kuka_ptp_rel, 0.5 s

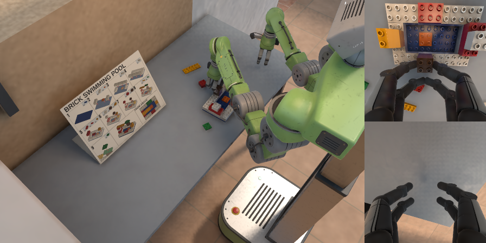R joints 31 -21 88 41 53 -138 90, 435 -407 68, 0 0 -100, 39 -92 0, 50, tips 19 -33 147, 18 33 147, -18 33 147, -18 -33 146. L joints -34 15 67 17 43 -123 -8, 513 -100 63, 0 0 -100, -8 100 0, 25, tips 19 19 146, 18 -22 146, -18 -5 141, -18 5 141. Torso joints 623. Base. Camera -11 787 1249, 36 -44 -82, -77 -64 0

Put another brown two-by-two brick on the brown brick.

R: PTP_REL {A1 0.00, A2 -0.06, A3 0.00, A4 0.06, A5 -0.02, A6 0.03, A7 -0.02}
L: PTP_REL {A1 -0.04, A2 0.06, A3 -0.04, A4 0.01, A5 -0.24, A6 -0.06, A7 0.09}
L: GRIP(36.2)
L: SET_thumb({thumb_x 0.0, thumb_y 18.6, thumb_z 3.5})
L: SET_index({index_x 0.0, index_y -22.8, index_z 5.7})
L: SET_middle({middle_x 0.0, middle_y -19.5, middle_z 6.3})
L: SET_ring({ring_x 0.0, ring_y 19.3, ring_z 6.1})
